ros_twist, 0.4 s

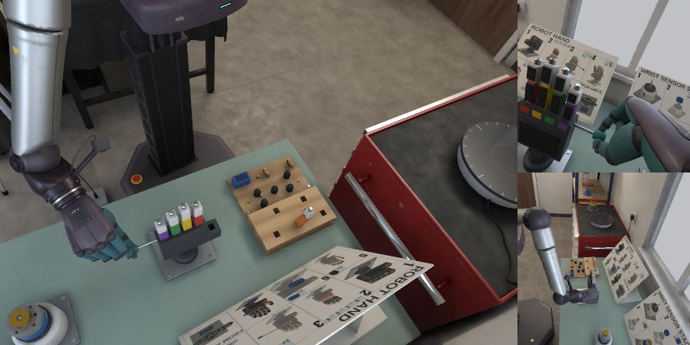R 509 -346 141, 39 30 -87, 92 -12 38, 4, tips 16 33 124, 17 58 126, 7 45 63, -10 43 56, -22 42 51. Base. Camera 816 -347 839, -39 38 -84, 57 81 11

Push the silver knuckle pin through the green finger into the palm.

twist: {linear: {x: 0.003, y: 0.025, z: 0.000}, angular: {x: 0.00, y: 0.00, z: 0.00}}
gripper: {position: 0.000}
thumb: {thumb_x: 0.000, thumb_y: 0.000, thumb_z: 0.000}
index: {index_x: 0.000, index_y: 0.000, index_z: 0.000}
middle: {middle_x: 0.000, middle_y: 0.000, middle_z: 0.000}
ring: {ring_x: 0.000, ring_y: 0.000, ring_z: 0.000}
little: {little_x: 0.000, little_y: 0.000, little_z: 0.000}
cmd_vel: {linear: {x: 0.000, y: 0.000}, angular: {z: 0.000}}
